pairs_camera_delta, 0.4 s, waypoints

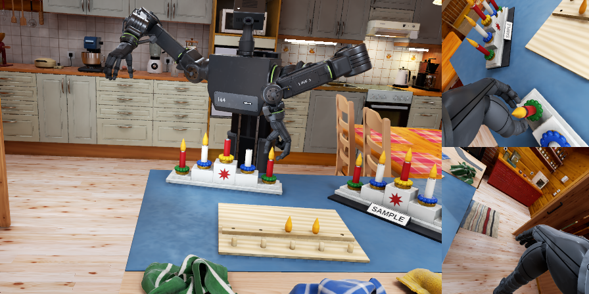R -344 -247 1355, -7 96 27, -42 21 -88, 81, tips 13 -10 103, 18 89 104, 3 90 105, -11 90 102, -24 88 86. L 172 24 1292, -43 85 30, -89 -46 2, 30, tips 12 -18 104, 20 -60 105, 5 -60 105, -8 -34 56, -18 -32 50. Base. Camera 480, 7 -96 -26

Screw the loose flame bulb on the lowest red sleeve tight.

L: position x=-1 y=+0 z=+0 rotation rx=-0.6 ry=+5.6 rz=+1.5 grip=-23 thumb thumb_x=+0 thumb_y=-11 thumb_z=+0 index index_x=+0 index_y=+11 index_z=+0 middle middle_x=+0 middle_y=+12 middle_z=+0 ring ring_x=+0 ring_y=+0 ring_z=+0 little little_x=+0 little_y=+0 little_z=+0 | base forward=+0 left=+0 turn_left=+0.0
